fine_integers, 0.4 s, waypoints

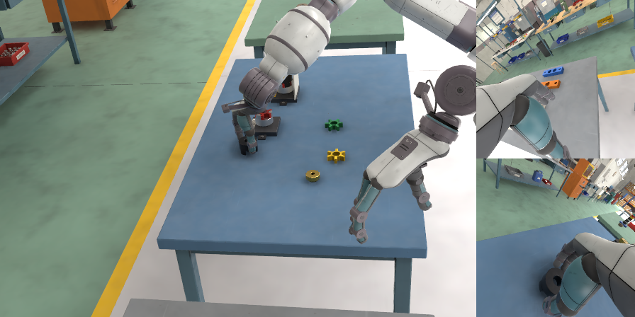R 751 -597 895, 0 1 -100, -11 -99 -1, 67, tips 21 15 153, 30 102 154, 6 102 154. L 782 166 1139, 0 0 -100, -100 0 0, 119, tips 22 14 152, 30 -130 154, 6 -130 154. Base. Camera 1308 885 1845, -28 -80 -54, -91 40 -11
75079,-59739,89478,-31253,1706,28,6701,2133,1452,15307,2992,10173,15427,580,10213,15449,78225,16607,113854,22221,-22205,-8,11900,2153,1362,15192,2991,-12958,15360,582,-13010,15448,0,0,0

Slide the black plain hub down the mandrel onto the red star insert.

75122,-59645,89245,-31265,1422,0,5574,2133,2148,15306,2992,9474,15427,580,9513,15449,78220,16621,113844,22218,-22202,-5,11900,2153,1362,15192,2991,-12958,15360,582,-13010,15448,4,-2,-1
